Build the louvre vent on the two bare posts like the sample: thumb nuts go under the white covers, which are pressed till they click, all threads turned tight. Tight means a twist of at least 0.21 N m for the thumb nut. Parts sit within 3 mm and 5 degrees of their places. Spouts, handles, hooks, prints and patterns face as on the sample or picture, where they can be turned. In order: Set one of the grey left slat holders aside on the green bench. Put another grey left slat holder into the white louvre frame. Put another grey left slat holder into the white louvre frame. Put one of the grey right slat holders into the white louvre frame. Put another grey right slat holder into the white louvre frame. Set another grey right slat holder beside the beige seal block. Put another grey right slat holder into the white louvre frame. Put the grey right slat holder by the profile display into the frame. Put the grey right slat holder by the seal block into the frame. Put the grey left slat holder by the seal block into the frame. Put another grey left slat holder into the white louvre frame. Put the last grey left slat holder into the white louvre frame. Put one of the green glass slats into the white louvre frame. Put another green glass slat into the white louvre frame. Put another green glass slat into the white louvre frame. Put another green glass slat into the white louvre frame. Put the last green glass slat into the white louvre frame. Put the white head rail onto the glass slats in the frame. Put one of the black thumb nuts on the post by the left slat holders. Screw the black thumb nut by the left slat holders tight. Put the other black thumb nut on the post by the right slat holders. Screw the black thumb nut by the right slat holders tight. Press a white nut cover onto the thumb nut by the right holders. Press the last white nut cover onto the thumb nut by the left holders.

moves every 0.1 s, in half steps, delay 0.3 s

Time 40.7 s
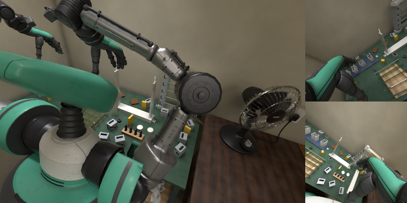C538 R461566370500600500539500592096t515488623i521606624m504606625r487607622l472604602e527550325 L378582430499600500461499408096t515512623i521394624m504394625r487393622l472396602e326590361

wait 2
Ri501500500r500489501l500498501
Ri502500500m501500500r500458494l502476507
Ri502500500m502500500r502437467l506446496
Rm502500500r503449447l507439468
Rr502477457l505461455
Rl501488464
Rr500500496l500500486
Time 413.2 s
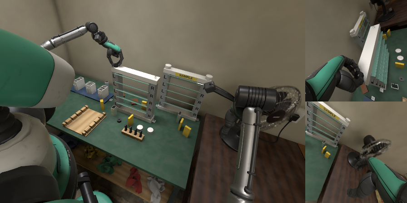C538 R572593337502600499564499577066t515506625i523587626m506587626r490540566l479539560e535597255 L451600460500600500405500468017t524469623i524434625m504439624r490457556l478458551e366577404

Lm501508496
Lt485472487
Lt484472487i497519493m501509495
Lt489475490i497516495m501508496
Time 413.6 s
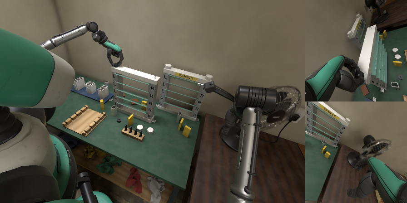C538 R572593337502600499564499577066t515506625i523587626m506587626r490540566l479539560e535597255 L450600460500600501404500472017t525468623i525433625m505439624r490457556l478458551e366577404

Lt494490497i499507498m501503498
Lt500501500i500499500m500499500
hold
Lt499502500i500498500m500498500
Lt499502500i500498500m500497500
Lt498505500i500496500m500494500
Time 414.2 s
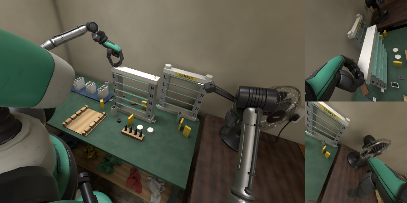C538 R572593337502600499564499577066t515506625i523587626m506587626r490540566l479539560e535597255 L451600460500600500404500472020t526470623i525432625m505438624r490457556l478458551e366577404

Lt494511501i500491500m501487501r500500503l500501501
Lt493511501i499492500m501487501r500502506l501502505
Lt493508501i499496500m501492501r500503507l500502504
Lt495503500r500501504l500500504
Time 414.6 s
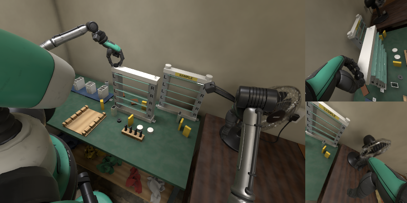C538 R572593337502600499564499577066t515506625i523587626m506587626r490540566l479539560e535597255 L451600460500600500404500473028t525474623i525429625m505433624r490457556l478458551e366576404

Lr500500502l500501504
L500496500r500500502l501501504
L499474498
L499446492r500500502
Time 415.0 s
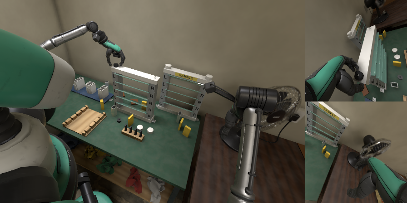C538 R572593337502600499564499577066t515506625i523587626m506587626r490540566l479539560e535597255 L451600460499600500404500473046t516483624i524423625m506423625r490459563l478460556e366576404

L495456463r500500502
L491488429r500501501
L488518409r500501501
L486534403
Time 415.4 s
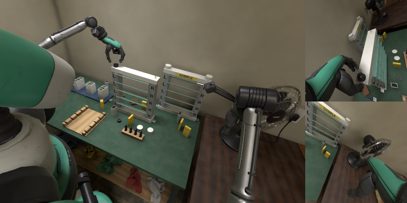C538 R572593337502600499564499577066t515506625i523587626m506587626r490540566l479539560e535597255 L451593458500600500404500473045t516483624i524423625m506423626r490459565l479461559e367575405

L490548406
L493558411e462546465
L499570420e466548464
L503580431
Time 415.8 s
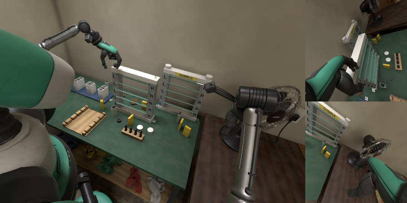C538 R572593337502600499564499577066t515506625i523587626m506587626r490540566l479539560e535597255 L448597439500600501404500472045t516483624i524423625m506423626r490460566l479461559e359582399

L508588446
L510598462
L517600481497500499500e489506487
L522602496e500502500
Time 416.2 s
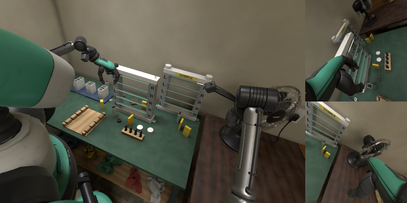C538 R572593337502600499564499577066t515506625i523587626m506587626r490540566l479539560e534597255 L448612423500600501404500472045t516483624i524423625m506423626r490460566l479461559e351591392

L524602508e509492512
L523600517
L522600520e527464533
L523598522e538458541
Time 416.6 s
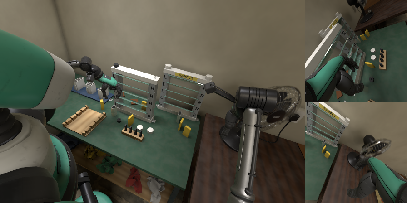C538 R572593337502600499564499577066t515506625i523587626m506587626r490540566l479539560e535598255 L452634420500600499404500473045t516483624i524423625m506423626r490460566l479461559e348593389

L521586518e543466542
L518570515e540478534
L512542509
L506514504
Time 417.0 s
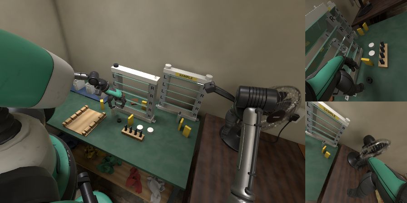C538 R572593337502600499564499577066t515506625i523587626m506587626r490540566l479539560e534597255 L457656423500600499404499473045t516483624i524423625m506423626r490460566l479461559e354586395

hold
L498498501
hold
L498514501500504500500
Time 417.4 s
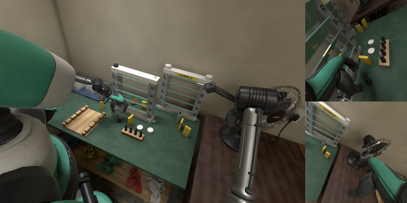C538 R572593337502600499564499577066t515506625i523587626m506587626r490540566l479539560e535597255 L459663425500600499404500473045t516483624i524423625m506423626r490460566l479461559e360583400

L494532502503506501500
L494544502502506499500
L496550501
L500550500
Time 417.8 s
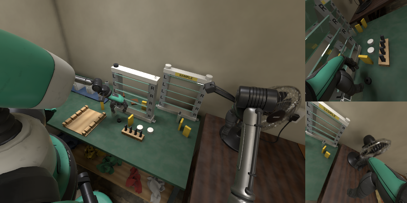C538 R572593337502600499564499577066t515506625i523587626m506587626r490540566l479539560e535597255 L459665425500600500403500475045t516483624i524423625m506423626r490460566l479461559e360583400

L500548500
L500544500
L500540500
L500532500
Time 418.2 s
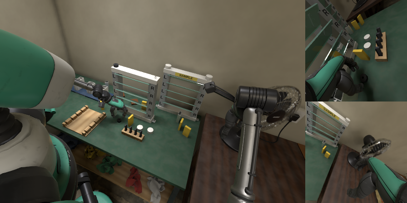C538 R572593337502600499564499577066t515506625i523587626m506587626r490540566l479539560e535597255 L458676425500600500403500477045t516483624i524423625m506423626r490460566l479461559e364583403

L500522500
hold
L498504501t499500500
hold
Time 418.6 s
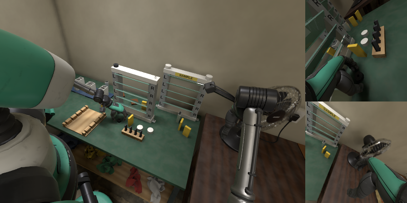C538 R572593337502600499564499577066t515506625i523587626m506587626r490540566l479539560e535597255 L458684425500600500403500477045t516483624i524423625m506423626r490460566l479461559e369584406

hold
L496498499t499496500i500505500m501505500
L496492499t500490500i500510500m501510500
L498492501502500499500t500489500i500512500m500512500
Lt500490500i500506500m500506500
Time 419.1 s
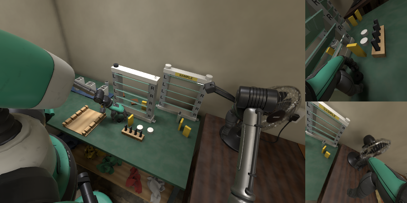C538 R572593337502600499564499577066t515506625i523587626m506587626r490540566l479539560e535597255 L458684425500600500403500477046t515484624i524423625m506423625r490460566l479461559e370584406

Lt500497500i500505500m500505500
Lt500497499i499504499m500503499
L500498500t502483494i498512496m499510496r500500498l500499498
L500494500t504469488i498517494m499514493r500500497l501500497
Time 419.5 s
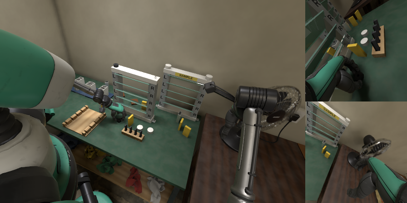C538 R572593337502600499564499577066t515506625i523587626m506587626r490540566l479539560e535597255 L458683425500600501403501477024t515473624i524433626m506434626r490460566l479461559e369584405

L502468499l501500497
L502440499t503474491m500511496r500500497l501499497
L502418499500498500500t502481494i498512496m500507497r500500497l501500498
L503408497498496501500t502483495i497511497m500506498l500500498
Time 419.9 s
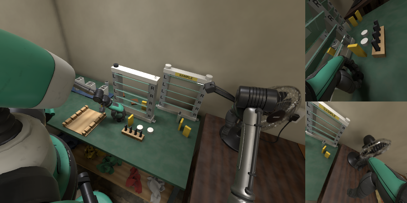C538 R572593337502600499564499577066t515506625i523587626m506587626r490540566l479539560e535597255 L458682425500600501403500477019t515471623i524435625m506438624r490460564l479461557e369584405

L508402493498490501500t502484495i498510497r500500497l500500498
L513398489500484500500t502485496l500500498
L516394486500476500500i498510497m500505498r500499497l500499498
L520392484498472501500t502487496
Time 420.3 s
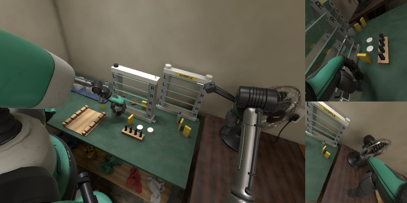C538 R572593337502600499564499577066t515506625i523587626m506587626r490540566l479539560e535597255 L459664425500600501403500474020t515472624i524435625m506438624r490460561l479461554e361583401

L524392483498470501500i498509498r500499498l500499499
L526394482499468503500l500499499
L526392482499466503500t502483495i499511497m499506498r499499499
L528392484500466500500t502482495l500499499
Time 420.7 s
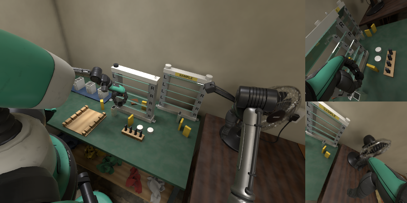C538 R572593337502600499564499577066t515506625i523587626m506587626r490540566l479539560e535597255 L462642422501600501410501457020t515472624i524435625m506438624r490459558l479460552e357582398

L532396488500466500500r500499499
L538400495498464501500r500498499
L549408506499462503500
L557420516501462502500t502485496e592454531
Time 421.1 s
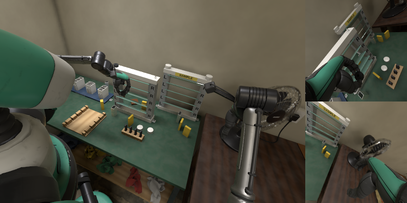C538 R572593337502600499564499577066t515506625i523587626m506587626r490540566l479539560e535597255 L468619419500600501423501436020t515472624i524435626m506438625r490458557l478458551e362579402

L565436528500462500500i498510497m500505498e595452523
L571448538500462500500t502488497i498508497m500503498e597454516
L579464548500462500500t501490498i498507498m501502499e605462509
L584472557502464499500t501489497i499508498m500503499
